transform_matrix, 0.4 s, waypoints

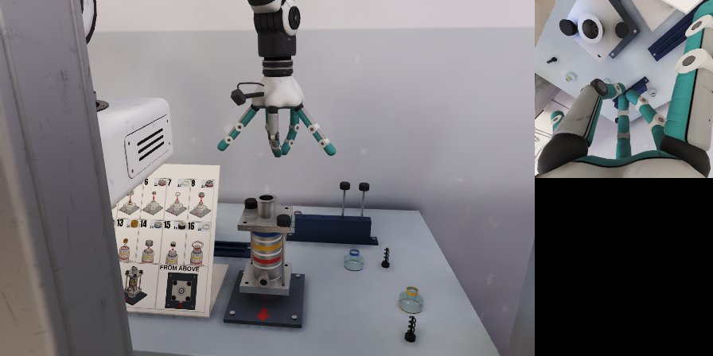R 476 -220 296, -1 -2 -100, 99 -13 0, 6, tips 0 -11 145, 111 -36 131, 7 9 147, -7 9 146, -110 -36 132. Base. Camera -326 -287 520, 94 11 -34, 11 -99 -1
matrix: 0.128 0.992 -0.006 0.476 0.992 -0.128 -0.018 -0.220 -0.018 -0.003 -1.000 0.296; gripper: 0.006; thumb: 0.000 -0.011 0.145; index: 0.111 -0.036 0.131; middle: 0.007 0.009 0.147; ring: -0.007 0.009 0.146; little: -0.110 -0.036 0.132
base: 0.000 0.000 0.000

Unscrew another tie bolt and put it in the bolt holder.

matrix: 0.165 0.985 -0.052 0.418 0.984 -0.168 -0.054 -0.168 -0.062 -0.043 -0.997 0.278; gripper: 0.004; thumb: 0.000 -0.009 0.145; index: 0.113 -0.036 0.129; middle: 0.005 0.007 0.145; ring: -0.006 0.008 0.145; little: -0.112 -0.036 0.130
